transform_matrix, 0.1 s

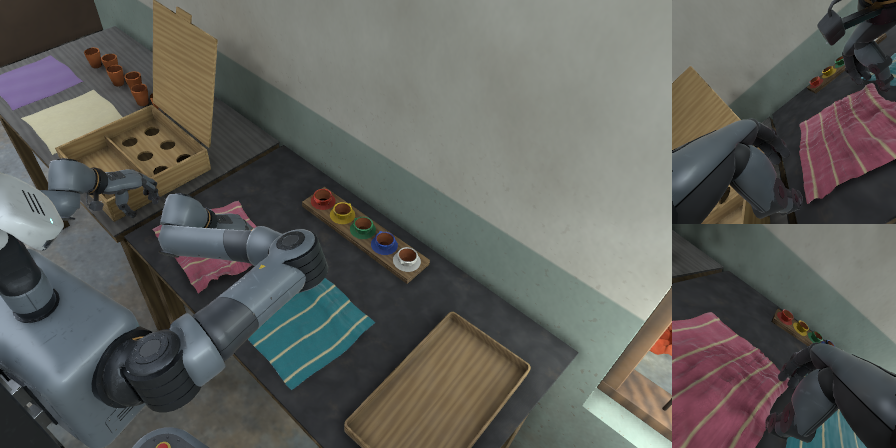R 510 38 887, -1 -1 -100, 91 -41 -1, 47, tips 17 15 124, 26 78 124, 6 79 124, -15 79 121. L 466 292 933, 15 -3 -99, -96 22 -16, 46, tips 17 -15 124, 26 -78 125, 6 -78 124, -15 -78 121. Base. Camera -127 -663 1945, 58 36 -73, 53 -85 0
right matrix: 0.411 0.912 -0.010 0.510 0.912 -0.411 -0.007 0.038 -0.010 -0.006 -1.000 0.887; gripper: 0.047; thumb: 0.017 0.015 0.124; index: 0.026 0.078 0.124; middle: 0.006 0.079 0.124; ring: -0.015 0.079 0.121
left matrix: -0.219 -0.964 0.153 0.466 -0.976 0.216 -0.034 0.292 0.000 -0.157 -0.988 0.933; gripper: 0.046; thumb: 0.017 -0.015 0.124; index: 0.026 -0.078 0.125; middle: 0.006 -0.078 0.124; ring: -0.015 -0.078 0.121
base: 0.000 0.000 0.000

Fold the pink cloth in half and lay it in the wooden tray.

right ring: -0.016 0.079 0.121
left matrix: -0.193 -0.968 0.161 0.475 -0.981 0.192 -0.025 0.305 -0.006 -0.163 -0.987 0.934; gripper: 0.047; index: 0.027 -0.078 0.124; ring: -0.016 -0.078 0.121
